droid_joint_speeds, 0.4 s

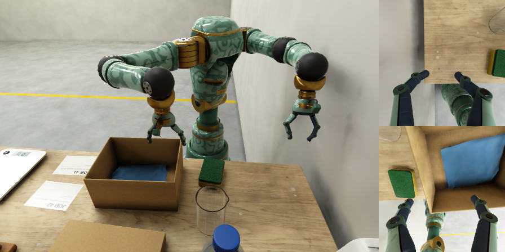R joints 95 93 -83 102 -84 101 -36, 288 -423 144, -7 7 -100, -71 -71 0, 81, tips 0 -46 96, 0 45 97. L joints 97 -15 -84 38 -94 75 -85, 507 -159 159, 24 -27 -93, -75 -66 0, 35, tips 0 23 96, 0 -23 96. Torso joints 394. Camera 681 -649 490, -66 51 -55, 62 78 -2

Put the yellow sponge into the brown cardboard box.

[0.13, -0.55, -0.22, 0.19, -0.12, -0.24, 0.97, 0.03, 0.000, 0.000, 0.000, 0.000, 0.000, 0.000, -0.04, 0.00, 0.03, 0.00, -0.06, 0.00, 0.00, 0.58, 0.000, 0.000, 0.000, 0.000, 0.000, 0.000, 0.012]
